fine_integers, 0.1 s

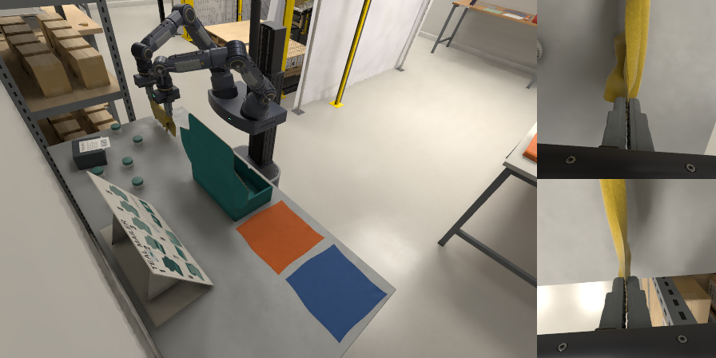R 541 -101 133, 0 0 -100, 100 0 0, 2. L 539 77 133, 0 0 -100, -100 0 0, 2. Base. Camera 1037 1215 885, -53 -49 -69, -74 67 10
54083,-10148,13266,22176,22215,-29,215,53896,7676,13291,22228,-22173,19,194,0,0,0

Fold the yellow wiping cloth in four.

53438,-10155,12385,22026,22064,310,526,53335,7612,12510,22380,-22326,352,0,-14,11,-3
